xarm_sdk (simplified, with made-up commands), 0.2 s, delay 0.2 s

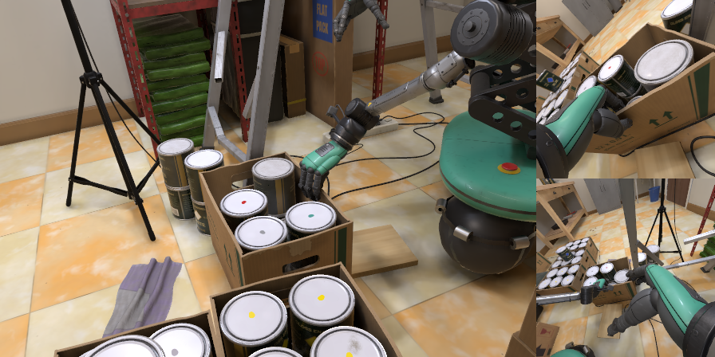R 465 -11 542, -33 68 -65, 93 37 -8, 96, tips 15 -12 123, 21 106 124, 4 106 125, -13 107 122, -28 104 102. L 511 290 216, 8 7 -99, -69 -71 -11, 0, tips 14 -40 124, 21 -54 127, 5 -55 126, -13 -56 123, -29 -57 110. Camera 235 1125 791, 37 -77 -52, -92 -39 -8
right.set_servo_cartesian([465.3, -11.3, 542.3, -172.8, -48.9, 106.2])
right.set_gripper_position(850)
right.move_thumb(14.9, -12.0, 123.1)
right.move_index(21.1, 105.6, 124.2)
right.move_middle(3.9, 106.3, 125.3)
right.move_ring(-12.6, 106.7, 121.6)
right.move_little(-28.1, 104.4, 102.2)
left.set_servo_cartesian([510.6, 289.7, 216.2, -174.0, -0.2, -44.3])
left.set_gripper_position(0)
left.move_thumb(14.2, -40.0, 123.6)
left.move_index(20.6, -54.0, 126.7)
left.move_middle(4.7, -55.2, 126.0)
left.move_ring(-13.3, -56.2, 122.9)
left.move_little(-28.7, -57.5, 110.2)

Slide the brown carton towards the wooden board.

right.set_servo_cartesian([464.9, -11.6, 542.3, -172.8, -48.9, 106.2])
left.set_servo_cartesian([512.4, 285.6, 215.7, -173.9, -0.5, -43.9])
left.set_gripper_position(45)
left.move_thumb(14.6, -37.1, 123.6)
left.move_index(21.0, -58.7, 127.8)
left.move_middle(4.9, -58.6, 126.2)
left.move_ring(-13.2, -59.5, 123.1)
left.move_little(-27.9, -60.8, 110.4)
